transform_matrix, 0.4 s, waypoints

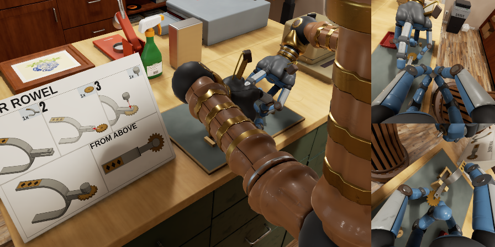R 552 -166 959, -12 71 -70, 99 17 0, 38, tips 0 -27 179, 109 0 179, 0 31 180, 26 0 113. L 446 -80 1041, 12 -76 -64, -49 -61 62, 15, tips 0 18 179, 17 0 179, 0 -17 178, -18 0 179. Camera -65 438 1572, 67 -41 -62, -52 -86 0
right matrix: -0.123 0.985 -0.120 0.552 0.688 0.172 0.705 -0.166 0.716 0.004 -0.699 0.959; gripper: 0.038; thumb: 0.000 -0.027 0.179; index: 0.109 0.000 0.179; middle: 0.000 0.031 0.180; ring: 0.026 0.000 0.113
left matrix: 0.861 -0.494 0.121 0.446 -0.243 -0.608 -0.756 -0.080 0.447 0.621 -0.644 1.041; gripper: 0.015; thumb: 0.000 0.018 0.179; index: 0.017 0.000 0.179; middle: 0.000 -0.017 0.178; ring: -0.018 0.000 0.179

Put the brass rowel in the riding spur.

right matrix: -0.117 0.985 -0.125 0.551 0.684 0.171 0.709 -0.156 0.720 -0.002 -0.694 0.959; gripper: 0.024; thumb: 0.000 -0.022 0.177; middle: 0.001 0.024 0.178; ring: 0.026 0.000 0.114
left matrix: 0.862 -0.492 0.121 0.446 -0.243 -0.611 -0.754 -0.080 0.445 0.621 -0.646 1.042; gripper: 0.001; thumb: -0.001 0.007 0.173; index: 0.003 0.001 0.172; middle: -0.001 -0.005 0.171; ring: -0.002 0.002 0.170
